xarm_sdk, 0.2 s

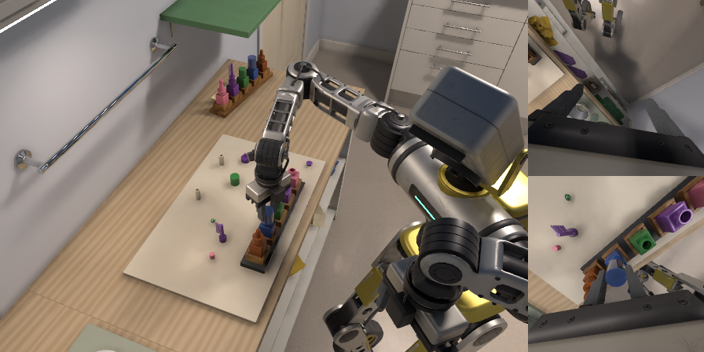R 345 -272 933, 0 0 -100, -93 -37 0, 33. L 328 234 1204, 0 0 -100, 0 100 0, 110. Base. Camera 640 445 1837, -26 -66 -70, -94 35 1
right.set_servo_cartesian([345.4, -272.3, 933.0, -179.9, -0.1, -68.5])
right.set_gripper_position(251)
left.set_servo_cartesian([328.0, 234.4, 1204.0, -179.9, 0.1, 180.0])
left.set_gripper_position(850)
base.move(0.0, 0.0, 0.0)

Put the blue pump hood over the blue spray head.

right.set_servo_cartesian([345.4, -272.3, 922.0, -180.2, 0.0, -68.5])
right.set_gripper_position(169)
left.set_servo_cartesian([329.1, 233.7, 1203.7, -180.0, 0.0, 180.0])
base.move(0.2, 0.0, 0.0)
